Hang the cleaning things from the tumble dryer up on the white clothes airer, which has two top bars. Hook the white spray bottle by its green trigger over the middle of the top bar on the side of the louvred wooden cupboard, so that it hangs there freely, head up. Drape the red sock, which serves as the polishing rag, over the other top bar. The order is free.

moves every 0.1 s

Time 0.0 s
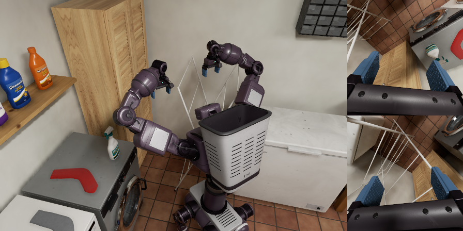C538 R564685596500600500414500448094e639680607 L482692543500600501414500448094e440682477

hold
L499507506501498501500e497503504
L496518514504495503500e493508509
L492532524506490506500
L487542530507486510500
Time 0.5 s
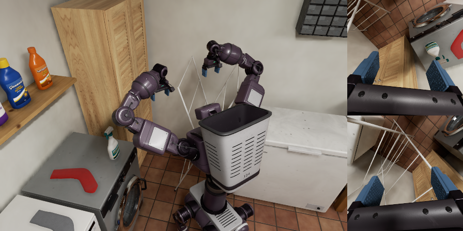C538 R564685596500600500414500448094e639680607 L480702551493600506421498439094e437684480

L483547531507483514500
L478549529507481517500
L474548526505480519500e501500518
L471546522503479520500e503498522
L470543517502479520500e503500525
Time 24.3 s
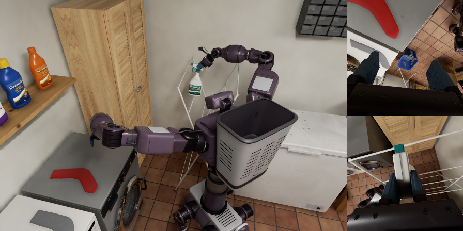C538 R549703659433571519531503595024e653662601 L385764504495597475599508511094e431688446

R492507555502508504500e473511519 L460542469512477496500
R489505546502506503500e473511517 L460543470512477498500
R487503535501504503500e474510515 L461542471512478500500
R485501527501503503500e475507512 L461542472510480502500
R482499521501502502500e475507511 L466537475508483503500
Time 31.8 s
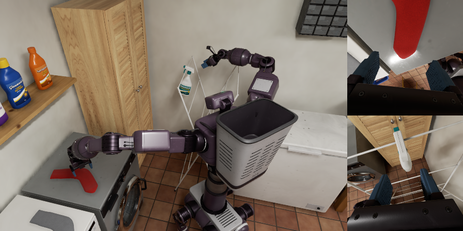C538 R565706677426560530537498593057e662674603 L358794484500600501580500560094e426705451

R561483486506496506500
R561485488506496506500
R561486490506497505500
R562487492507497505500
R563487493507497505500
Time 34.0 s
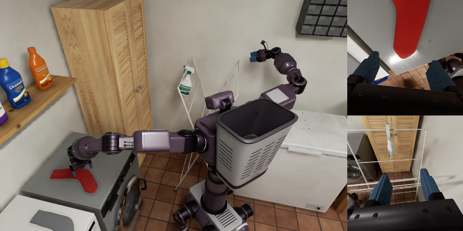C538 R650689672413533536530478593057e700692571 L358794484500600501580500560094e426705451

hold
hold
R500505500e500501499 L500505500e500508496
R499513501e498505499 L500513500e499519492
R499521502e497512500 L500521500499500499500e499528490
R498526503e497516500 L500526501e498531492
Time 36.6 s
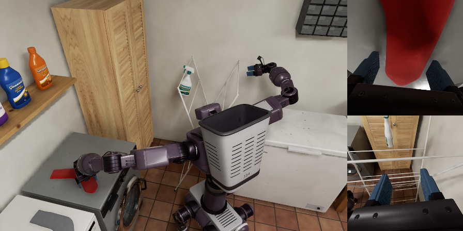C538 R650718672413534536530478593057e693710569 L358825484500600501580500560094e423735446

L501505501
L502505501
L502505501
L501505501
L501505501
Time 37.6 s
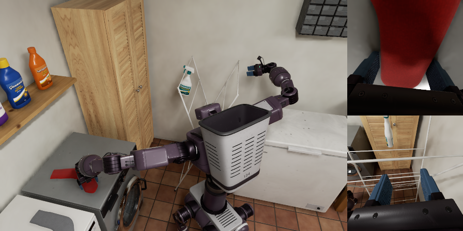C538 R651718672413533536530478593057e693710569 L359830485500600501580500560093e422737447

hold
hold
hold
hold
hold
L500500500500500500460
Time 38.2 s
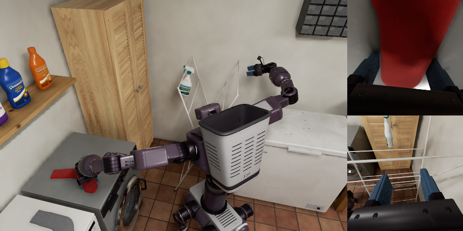C538 R650718672413534536530478593057e693710569 L359830485500600501580500560094e422737447

L500500500500500500460
L500500500500500500460
L500500500500500500490
L500500500500500500490
L500500500500500500490
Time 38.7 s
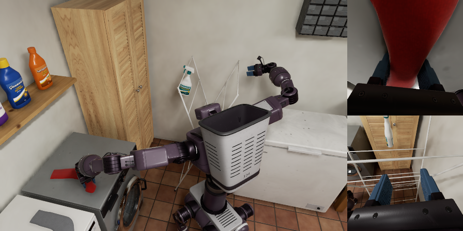C538 R650718672413534536530478593057e693710569 L359830485500600501580500560054e422737447

L500500500500500500490
L500500500500500500490
L500500500500500500490
L500500500500500500490
L500500500500500500490
L500500500500500500490
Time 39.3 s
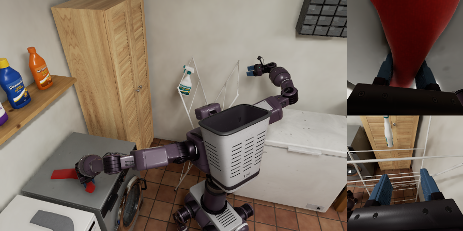C538 R650718672413534536530478593057e693710569 L359830485500600501580500560044e422737447

L500500500500500500490
hold
L500501500500500500490
L500501500500500500490
L500500500500500500490
hold
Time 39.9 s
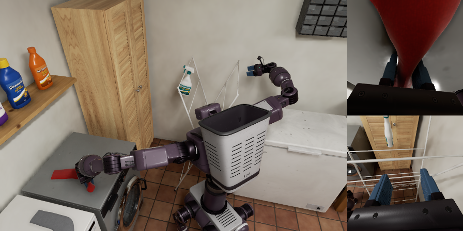C538 R650718672413534536530478593057e693710569 L359830485500600501580500560024e422737447

L500500500500500500490
L500500500500500500490
L500500500500500500490
hold
L500500500500500500492
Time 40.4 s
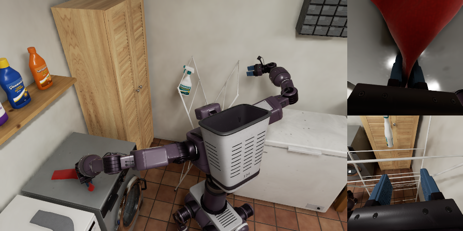C538 R650718672413534536530478593057e693710569 L359830485500600501580500560010e422737447

L500500500500500500493
L500500500500500500495
L500500500500500500495
L500499500
L500494500
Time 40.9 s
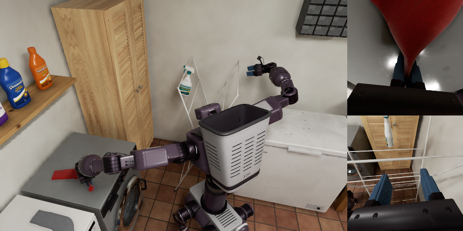C538 R650718672413534536530478593057e693710569 L359829485500600501580500559008e423737447

L500487500
L500477500
L500470500
L500464500
L500463500
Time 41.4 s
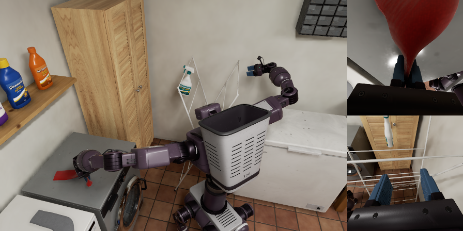C538 R650718672413534536530478593057e693710569 L359814485499600501580500559008e425729445

L500468500
L500477500
L500488500
L500496500
hold
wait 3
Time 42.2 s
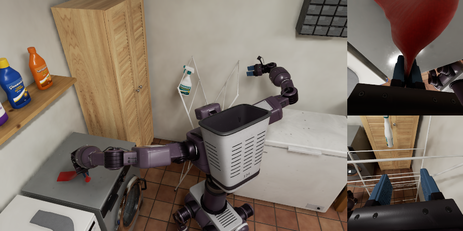C538 R650718672413534536530478593057e693710569 L359806485500600501580500559008e427724443

hold
hold
hold
hold
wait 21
L501484501e504494497
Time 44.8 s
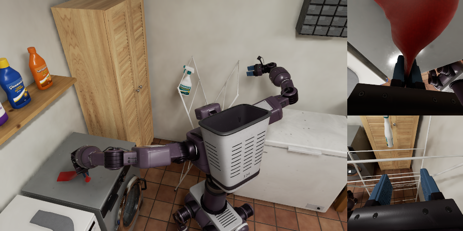C538 R650718672413534536530478593057e693710569 L360806485500600501580500559008e427724443

L504467504501501501500e508488491
L510451510503504502500e513510470
L519441517504507502500e516520463
L533429530508513504500
L550418544512519505500
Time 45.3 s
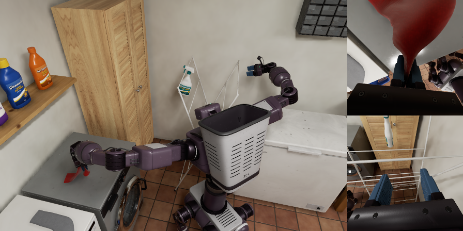C538 R650718672413534536530478593057e693710569 L361790487497600502582502557008e431720439

L567414558516526506500
L581414571521531507500e521540454
L592417580524536507500e517542461
L601419585527539507500e512540470
L606422585528540506500e507535479
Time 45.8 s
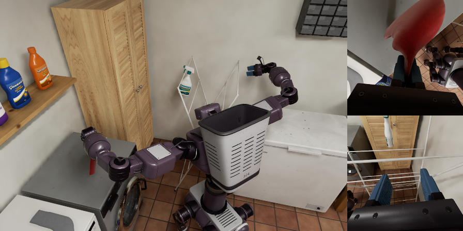C538 R650718672413534536530478593057e693710569 L381768506495597522595498533008e436725428

L604428580528538505500e502527489
L595438570525533502500e496516501
L574452553520525499500e494503507
L556464541516519496500e492495512
L551465537515517494500e491491516
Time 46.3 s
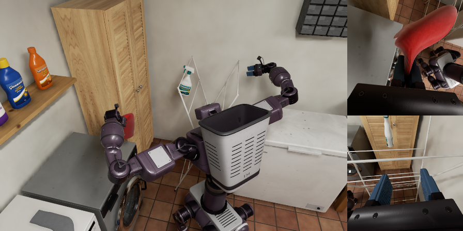C538 R650718672413534536530478593057e693710569 L421742536511583555599496485008e435731429

L553463537514516494500e491486517
L555464536514515493500e491485520
L556465535513514492500
L556466533512514492500
L558468532510513493500
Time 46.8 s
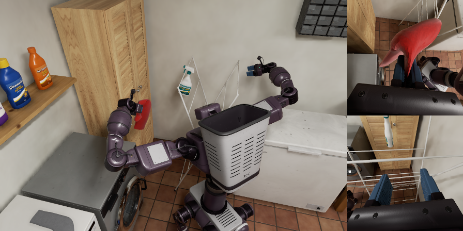C538 R650718672413534536530478593057e693710569 L451724554536566566591491459008e430722440

L559470531509512494500
L560473530508512494500
L561474529508511494500e498469535
L562475528507510494500e502466537
L563476527507510495500
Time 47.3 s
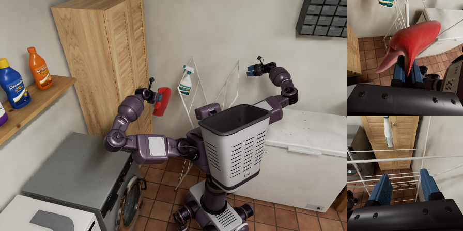C538 R650718672413534536530478593057e693710569 L483710569554554565580490441008e428706458

L562478527506510496500
L562478528505509496500
L563478527505509496500e513468548
L565479526505509496500e518469550
L565480525505508496500e522471550
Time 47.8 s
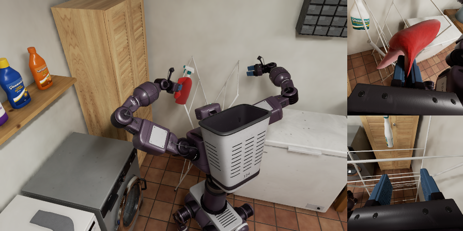C538 R650718672413533536530478593057e693710569 L517699583567545559569491428008e435688483

L564481526505508496500e525475552
L564481526505507496500e529477551
L564482525505507497500e533480551
L565482524504507497500e536483550
L565482524504507497500e539487550
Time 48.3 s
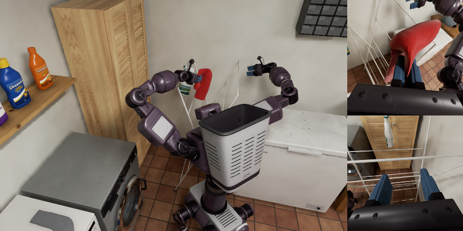C538 R650718672413534536530478593057e693710569 L551690596576538553559494420008e451675509

L565482524504507497500e542490548
L566483523504507497500e543494546
L566483522504507497500e546498545
L567484521504507496500e548501542
L567485521504507496500
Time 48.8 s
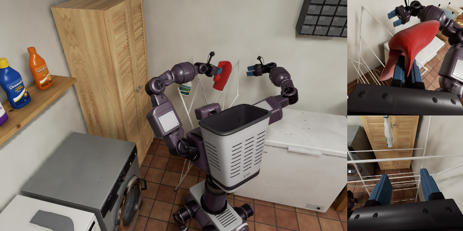C538 R650718672413534536530478593057e693710569 L586682607583532546549497413008e476672532

L567485520504506496500
L567486518503506496500
L568487515503506497500
L567491512503505497500
L564493509503504497500
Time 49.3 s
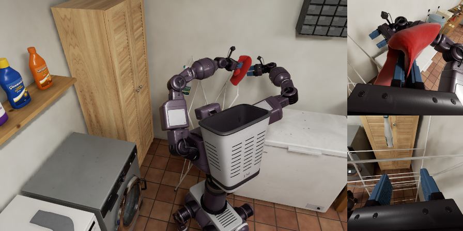C538 R650719672413534536530478593057e693710569 L622676615588527539540501408008e506677549

L552496504
L538499500501502498500
L520500499
L506500500
hold
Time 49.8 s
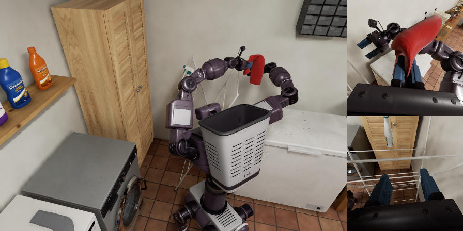C538 R650719672413534536530478593057e693710569 L636676616589525538539501408008e523681552

hold
hold
hold
hold
hold
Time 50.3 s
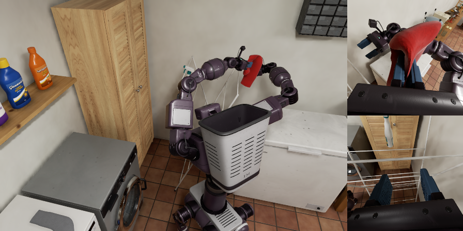C538 R650718672413534536530478593057e693710569 L635676616589524538539501408008e523681552

hold
hold
hold
hold
hold
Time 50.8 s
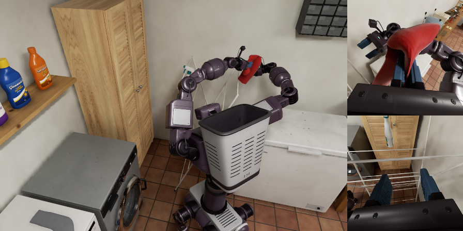C538 R650718672413534536530478593057e693710569 L635676616589524538539501408008e523681552

hold
hold
hold
hold
hold
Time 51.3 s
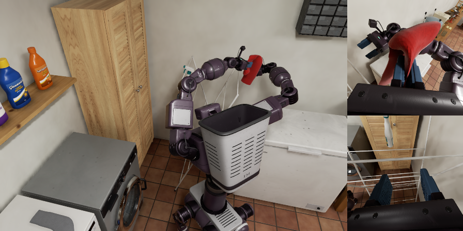C538 R650718672413534536530478593057e693710569 L636676616589524538539501408008e523681552

hold
hold
hold
hold
hold
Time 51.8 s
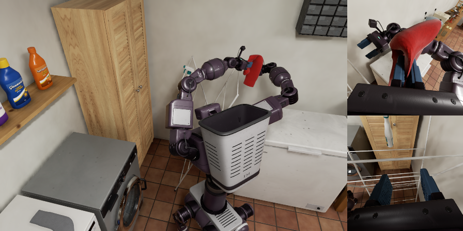C538 R650718672413534536530478593057e693710569 L636676615589524538539501408008e523681552

hold
hold
hold
hold
hold
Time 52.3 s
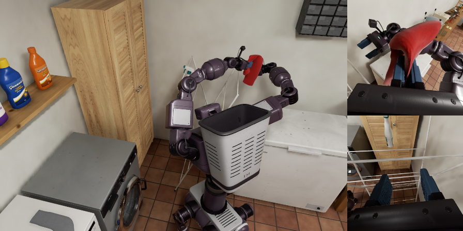C538 R650718672413534536530478593057e693710569 L636676615589524538539501408008e523681552

hold
hold
hold
hold
hold
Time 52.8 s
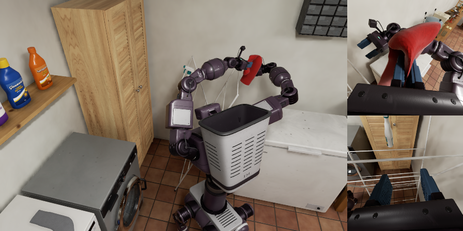C538 R650718672413534536530478593057e693710569 L636676616589524538539501408008e523681552

hold
hold
hold
hold
hold
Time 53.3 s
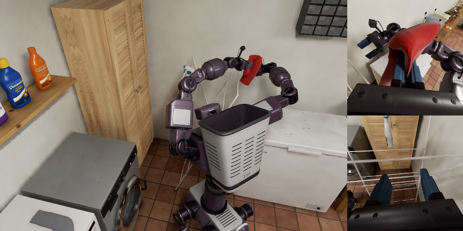C538 R650718672413534536530478593057e693710569 L636676616589524538539501408008e523681552

hold
hold
hold
hold
hold
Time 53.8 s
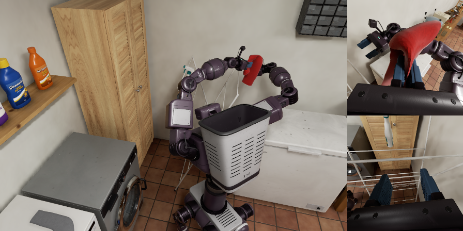C538 R650718672413534536530478593057e693710569 L636676616589524538539501408008e523681552

hold
hold
hold
hold
hold
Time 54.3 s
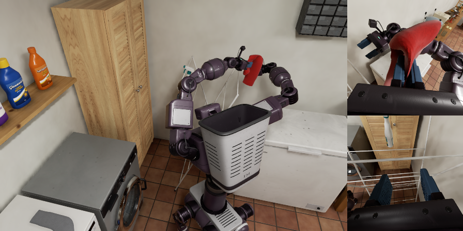C538 R650718672413534536530478593057e693710569 L636676616589524538539501408008e523681552

hold
hold
hold
hold
hold
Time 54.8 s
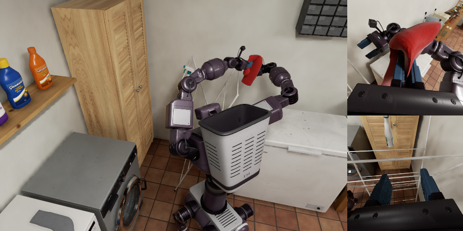C538 R650718672413534536530478593057e693710569 L636676616589524538539501408008e523681552

hold
hold
hold
hold
hold
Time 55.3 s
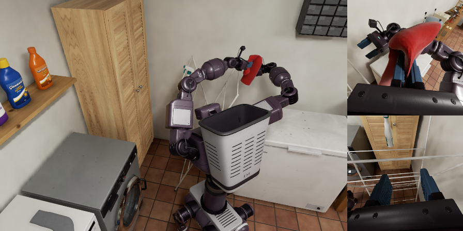C538 R650718672413534536530478593057e693710569 L636676616589524538539501408008e523681552

hold
hold
hold
hold
hold
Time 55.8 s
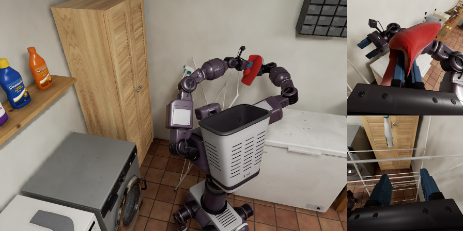C538 R650718672413534536530478593057e693710569 L636676616589524538539501408008e523681552

hold
hold
hold
hold
hold
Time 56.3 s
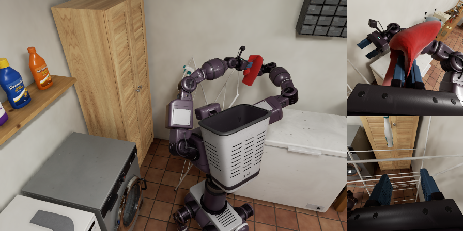C538 R650718672413534536530478593057e693710569 L636676615589524538539501408008e523681552

hold
hold
hold
hold
hold
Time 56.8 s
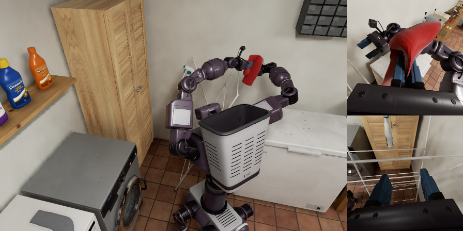C538 R650718672413534536530478593057e693710569 L636676616589524538539501408008e523681552

hold
hold
hold
hold
hold
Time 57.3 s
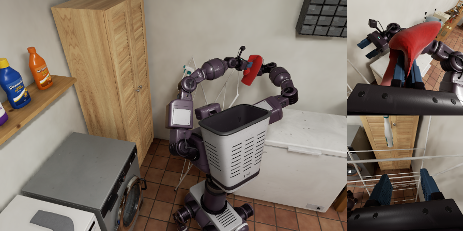C538 R650718672413534536530478593057e693710569 L636676616589524538539501408008e523681552

hold
hold
hold
L501511499500501501500
L501524499499501502500e497500500
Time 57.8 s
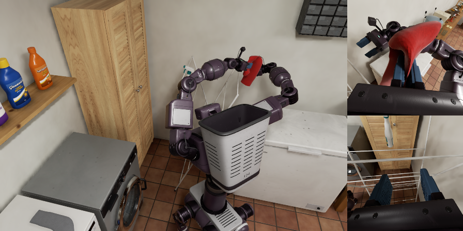C538 R650718672413534536530478593057e693710569 L636679615589525537538501408008e522681552

L497536500498501503500e493502503
L491541500498501505500e486506507
L480543500497501508500e478507508
L470539501497500509500e472504505
L463533501497500509500e470501502
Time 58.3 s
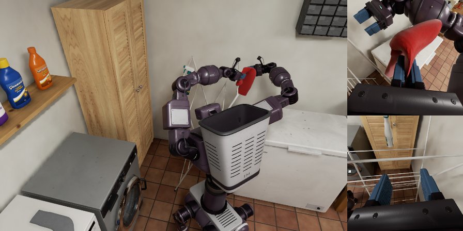C538 R650719672413534536530478593057e693710569 L626700616585537536539501408008e513683554

L461530501496501509500
L466534501497501508500
L473541502498501506500
L481546501498501505500
L487547501498500503500
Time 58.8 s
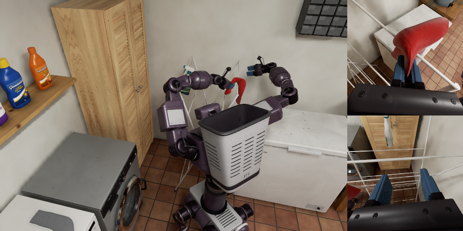C538 R650718672413534536530478593057e693710569 L611721616581549533538501407008e500686556

L492546500
L495544500500500501500
L497536500
L499526500500500501500
L499514500
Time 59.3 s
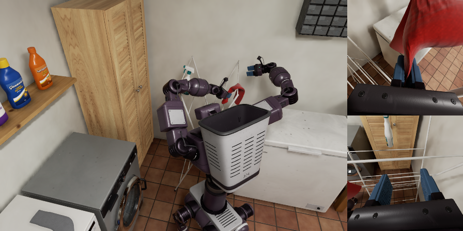C538 R650719672413534536530478593057e693710569 L608740617580550534539501408008e500691560

hold
L500500500
hold
hold
hold
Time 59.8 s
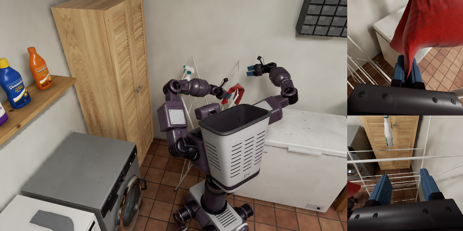C538 R650719672413534536530478593057e693710569 L608740617580550534539501408008e500691560

hold
hold
hold
hold
hold
